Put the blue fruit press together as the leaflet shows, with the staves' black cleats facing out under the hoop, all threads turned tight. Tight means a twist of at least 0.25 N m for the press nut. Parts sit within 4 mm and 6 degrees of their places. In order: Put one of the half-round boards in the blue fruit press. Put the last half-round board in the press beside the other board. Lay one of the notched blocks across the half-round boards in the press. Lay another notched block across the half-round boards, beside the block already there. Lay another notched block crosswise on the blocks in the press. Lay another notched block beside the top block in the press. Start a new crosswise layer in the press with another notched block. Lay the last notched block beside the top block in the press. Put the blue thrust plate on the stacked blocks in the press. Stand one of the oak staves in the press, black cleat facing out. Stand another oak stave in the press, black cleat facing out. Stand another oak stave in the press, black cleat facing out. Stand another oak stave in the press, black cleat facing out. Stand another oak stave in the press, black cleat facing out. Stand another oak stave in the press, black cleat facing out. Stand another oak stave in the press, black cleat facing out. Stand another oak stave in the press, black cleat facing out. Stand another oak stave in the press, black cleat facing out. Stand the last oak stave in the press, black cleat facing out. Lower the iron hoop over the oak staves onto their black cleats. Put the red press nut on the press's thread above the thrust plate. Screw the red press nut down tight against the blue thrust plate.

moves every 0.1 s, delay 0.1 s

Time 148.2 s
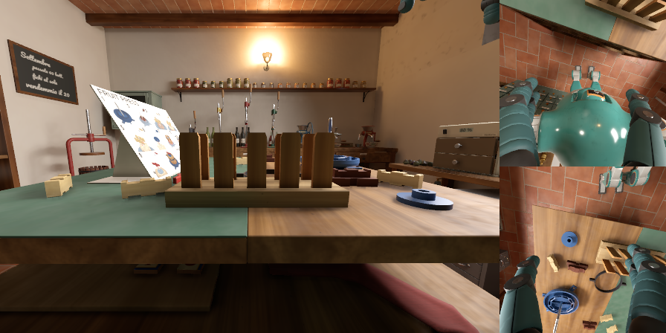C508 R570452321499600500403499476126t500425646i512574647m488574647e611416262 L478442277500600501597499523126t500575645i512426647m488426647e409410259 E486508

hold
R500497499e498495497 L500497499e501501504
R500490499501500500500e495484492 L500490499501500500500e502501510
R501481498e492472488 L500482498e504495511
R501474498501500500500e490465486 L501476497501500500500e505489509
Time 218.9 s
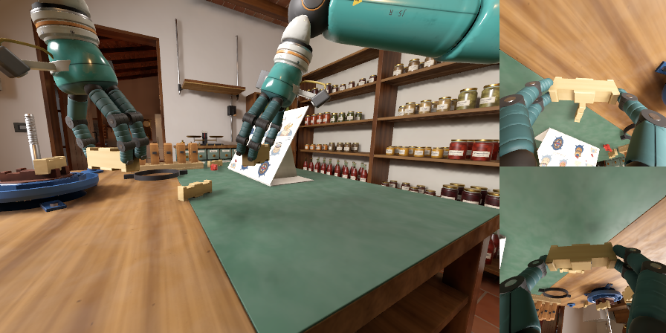C508 R504502341465593514461500408091t500444646i512551647m488551647e596467312 L446503327509597521408500539090t500556646i512449647m488449647e389442263 E486508

B489532524
B488534525
B488535526
B487536527
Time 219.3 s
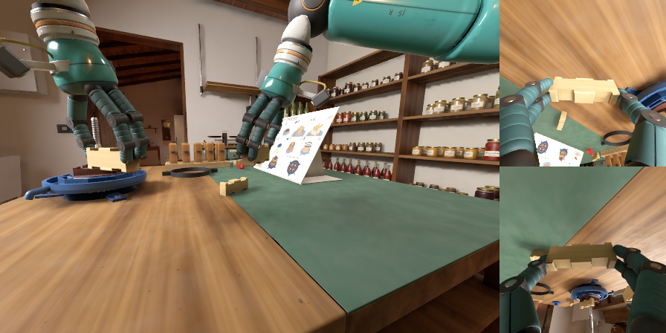C508 R504502341465593514461500408091t500444646i512551647m488551647e597467312 L446503327509597521408500539090t500556646i512449647m488449647e389442264 E486508

B487537528
B487538529
B486539530
B486539529
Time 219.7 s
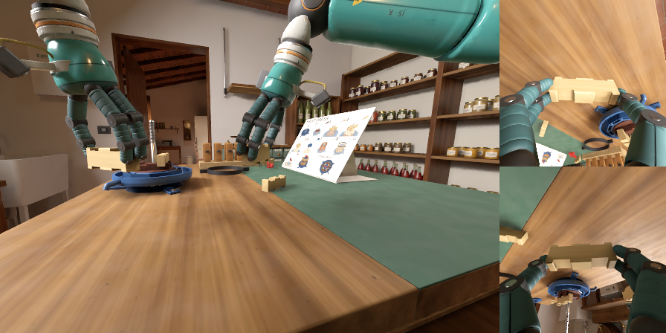C508 R504502341465593514461500408091t500444646i512551647m488551647e597467312 L446503327509597521408500539090t500556646i512449647m488449647e390442264 E486508

B486539529
B486540529
B487539529
B487538529
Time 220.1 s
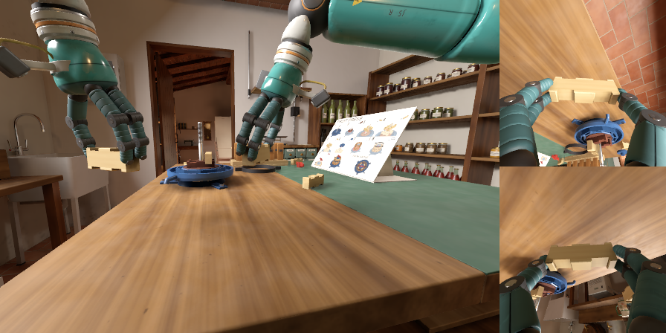C508 R504502341465593514461500408091t500444646i512551647m488551647e597467312 L446503327509597521408500539090t500556646i512449647m488449647e390442264 E486508

B487537529
B487537528
B487536527
B488535526
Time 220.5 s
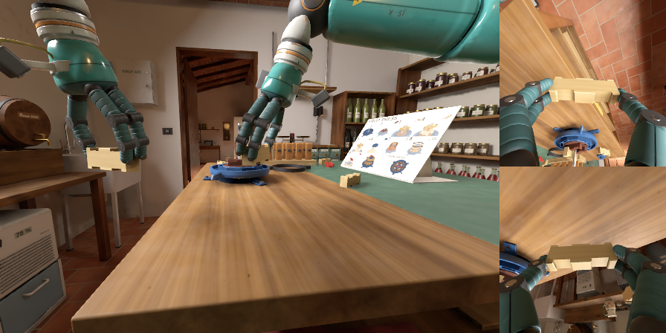C508 R504502341465593514461500408091t500444646i512551647m488551647e597467312 L446503327509597521408500539090t500556646i512449647m488449647e389442264 E486508

B489533525
B489532524
B489530522
B490528521
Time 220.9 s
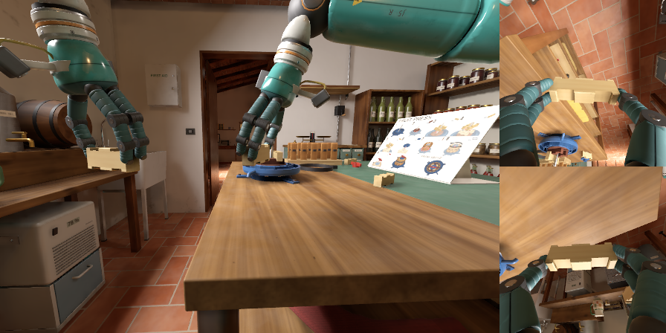C508 R504502341465593514461500408091t500444646i512551647m488551647e596467312 L446503327509597521408500539090t500556646i512449647m488449647e389442264 E486508

B491526520
B492524518
B493522516
B494519514
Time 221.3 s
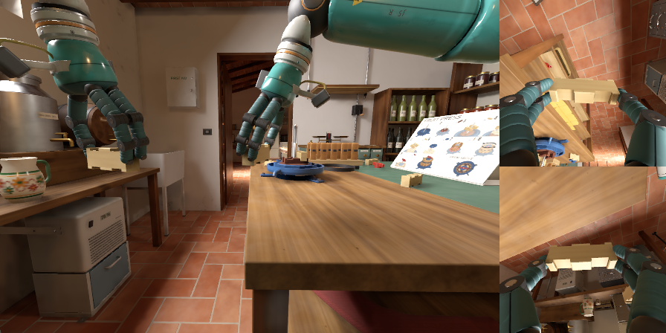C508 R504502341465593515461500408091t500444646i512551647m488551647e596467312 L446503327509597521408500539090t500556646i512449647m488449647e389442263 E486508

B494517513
B495514511
B496512508
B497509506
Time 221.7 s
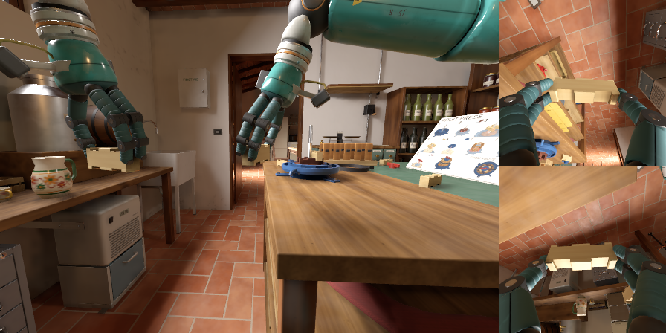C508 R504502341465593515461500408091t500444646i512551647m488551647e595467312 L446503327509597521408500539090t500556646i512449647m488449647e388442262 E486508

B498506504
B499503503
hold
hold
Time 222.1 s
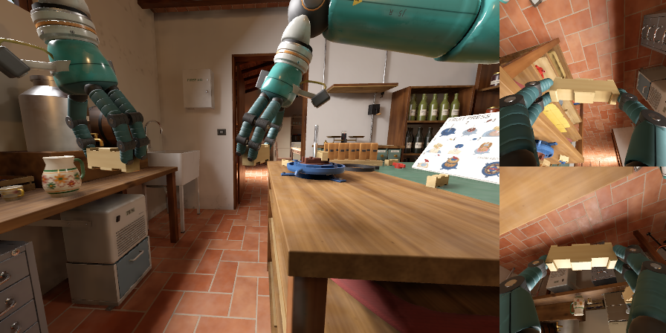C508 R504502341465593515461500408091t500444646i512551647m488551647e594467312 L446503327509597521408500539090t500556646i512449647m488449647e387442262 E486508

hold
B502501499
B506505496
B513510491
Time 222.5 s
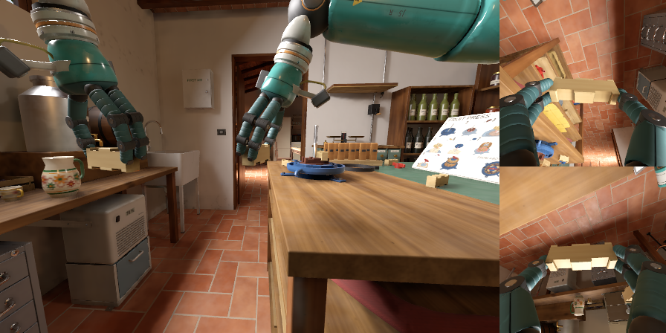C508 R504502341465593515461500408091t500444646i512551647m488551647e594467312 L446503327509597521408500539090t500556646i512449647m488449647e387442262 E486508

B520515485
B527519480
B533523476
B538526473
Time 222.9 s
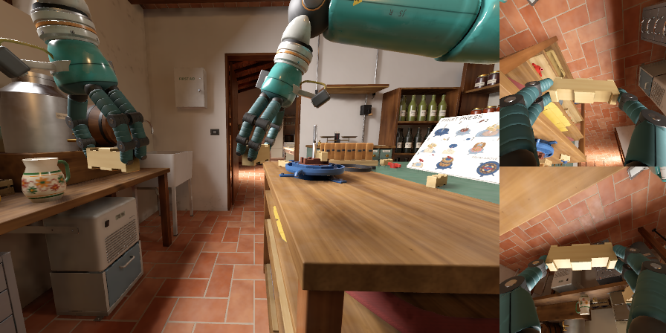C508 R504502341465593515461500408091t500444646i512551647m488551647e595467311 L446503327509597521408500539090t500556646i512449647m488449647e388442259 E486508

B543529470
B546532467
B549534465
B551534464
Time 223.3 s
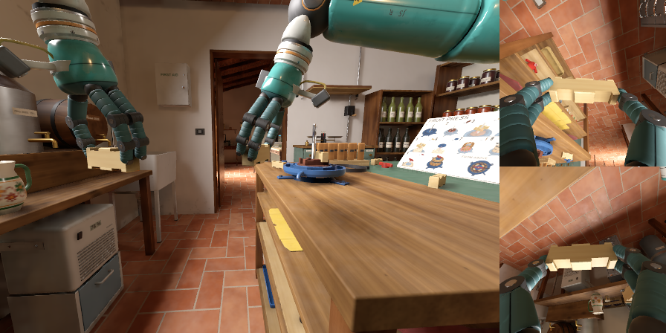C508 R504502341465593515461500408091t500444646i512551647m488551647e595467311 L446503327509597521408500539090t500556646i512449647m488449647e389442258 E486508

B552535463
B551535464
B549533465
B547532466
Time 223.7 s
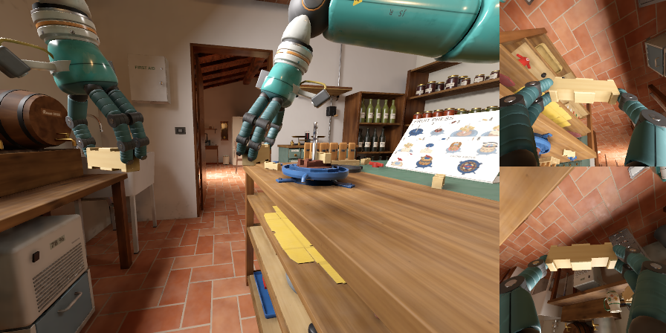C508 R504502341465593514461500408091t500444646i512551647m488551647e595467311 L446503327509597521408500539090t500556646i512449647m488449647e389442258 E486508

B544530468
B540527472
B535524476
B529520479
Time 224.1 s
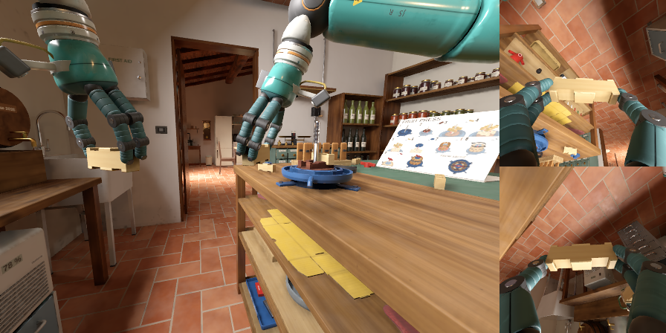C508 R504502341465593514461500408091t500444646i512551647m488551647e595467311 L446503327509597521408500539090t500556646i512449647m488449647e389442259 E486508

B522516483
B515511488
B509507494
hold
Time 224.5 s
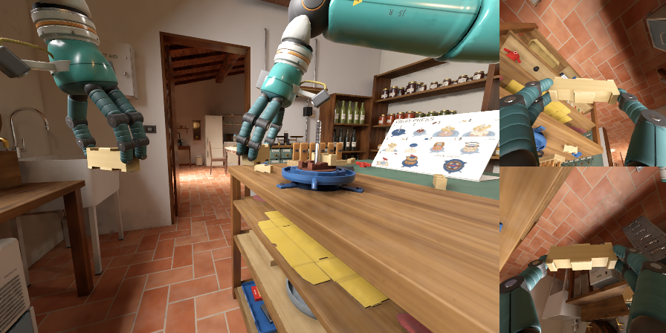C508 R504502341465593514461500408091t500444646i512551647m488551647e594467311 L446503327509597521408500539090t500556646i512449647m488449647e388442261 E486508

hold
hold
hold
hold
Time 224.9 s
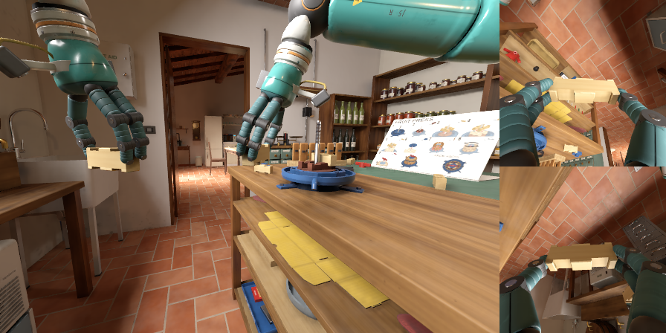C508 R504502341465593515461500408091t500444646i512551647m488551647e594467312 L446503327509597521408500539090t500556646i512449647m488449647e387442262 E486508

hold
B502502496
B507505487
B515509476
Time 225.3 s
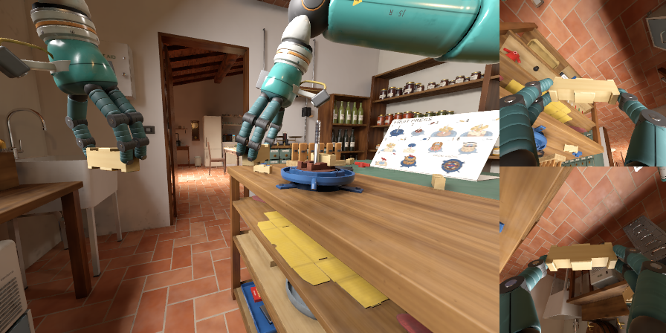C508 R504502341465593515461500408091t500444646i512551647m488551647e594467312 L446503327509597521408500539090t500556646i512449647m488449647e387442261 E486508

B522514466
B528518457
B533520448
B537523440
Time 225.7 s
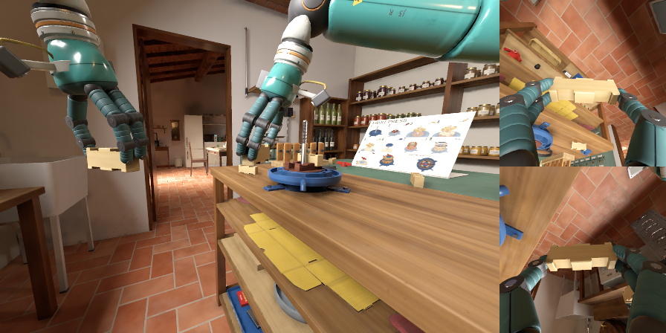C508 R504502341465593515461500408091t500444646i512551647m488551647e594467312 L446503327509597521408500539090t500556646i512449647m488449647e387442262 E486508

B541525433
B545527428
B548528424
B550529422
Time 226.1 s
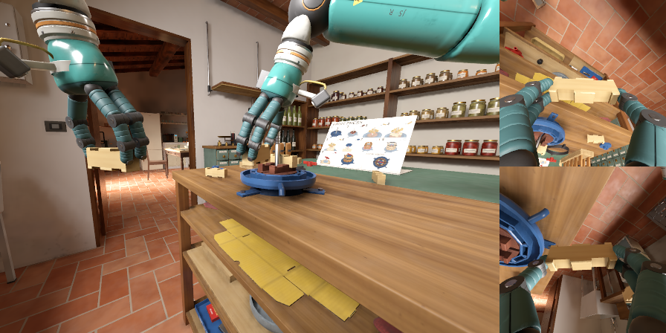C508 R504502341465593515461500408091t500444646i512551647m488551647e593467313 L446503327509597521408500539090t500556646i512449647m488449647e388442256 E486508

B550529422
B549528422
B547528424
B546527427
